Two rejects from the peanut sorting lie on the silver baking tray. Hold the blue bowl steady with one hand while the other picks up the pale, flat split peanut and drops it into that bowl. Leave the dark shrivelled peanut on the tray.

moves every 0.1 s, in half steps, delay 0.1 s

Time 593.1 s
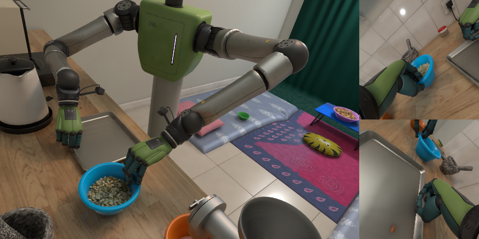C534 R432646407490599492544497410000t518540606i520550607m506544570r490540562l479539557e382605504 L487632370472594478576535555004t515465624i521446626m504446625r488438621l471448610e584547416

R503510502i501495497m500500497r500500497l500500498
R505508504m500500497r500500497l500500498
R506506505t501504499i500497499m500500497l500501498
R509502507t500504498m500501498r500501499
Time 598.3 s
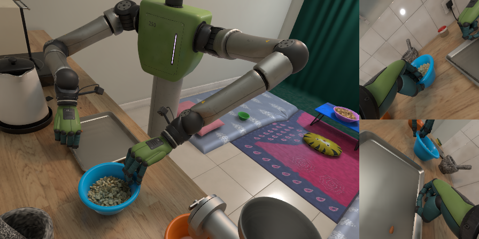C534 R431646406491599492542497409000t517540606i519550607m507544565r490542558l478541553e382605504 L487632370472594479576535555004t515465624i522446626m504446625r488438621l472448609e584547416

R503514502t501501499i501499499l500500499
R506510505m500500502r500499501l500499501
R509502507m500500503r500499503l501499502
R513500510m500500503l501499503
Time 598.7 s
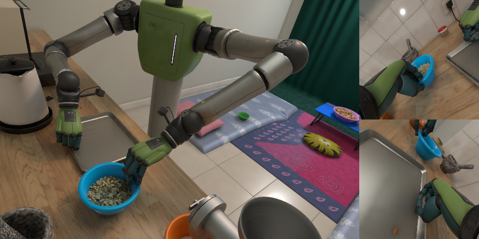C534 R432648407491599492542497409000t517539606i520551607m507544564r490543556l478541551e382606505 L487632370472594479576535555004t515465624i522446626m504446625r488438621l472448609e584547416

R513494510m500500502r500499502
R508482506m500499502
R500470500499496502500t500501499i500499500r500500501
R498466493500484503500t500497500i500504501m500499503r500500502l500500502
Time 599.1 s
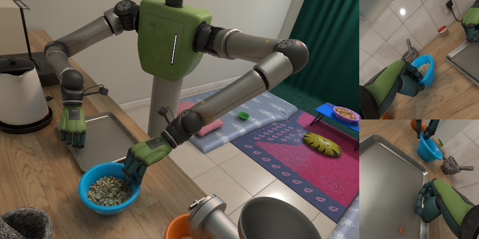C534 R434646409491599492542497409000t518539606i520551607m507544567r490541560l479540554e382606505 L487632370472594479576535555004t515465624i522446626m504446625r488438621l472448609e584547416

R497470490499478507500t500492500i499510501m499500505r500499505l500499504
R495478491494480511500t500491502i499513501m499500506
R495488493493486512500t500493501i498509500r500499503l501499503 Lt500490497l500501500
R495494496t500497500r500500502l500500502
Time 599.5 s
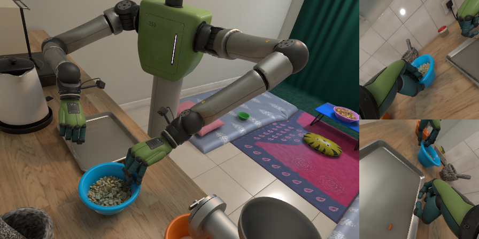C534 R433640407487598489553498416004t517533606i519560608m506543572r490540564l478539558e381602503 L487632370472594479576535555004t515465624i522446626m504446625r488438621l472448609e584547416

hold
R500500500l500500501
hold
R502504501501504498500t500504500i500496500
R502512504502510494500t500505500i500495500
